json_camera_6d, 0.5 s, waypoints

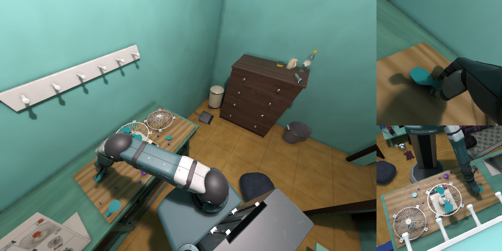R -573 310 857, -9 74 66, -85 -40 33, 11, tips 15 28 124, 15 66 126, 7 44 68. Base. Camera 1666, 0 -64 -77
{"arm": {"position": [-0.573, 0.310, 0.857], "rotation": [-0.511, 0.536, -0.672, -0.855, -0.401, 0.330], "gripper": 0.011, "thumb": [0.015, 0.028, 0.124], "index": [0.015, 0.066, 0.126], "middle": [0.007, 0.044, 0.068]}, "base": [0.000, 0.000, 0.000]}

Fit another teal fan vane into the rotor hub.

{"arm": {"position": [-0.579, 0.319, 0.850], "rotation": [-0.206, 0.788, -0.581, -0.979, -0.157, 0.133], "gripper": 0.010, "thumb": [0.015, 0.028, 0.124], "index": [0.015, 0.066, 0.126], "middle": [0.006, 0.044, 0.068]}, "base": [0.000, 0.000, 0.000]}
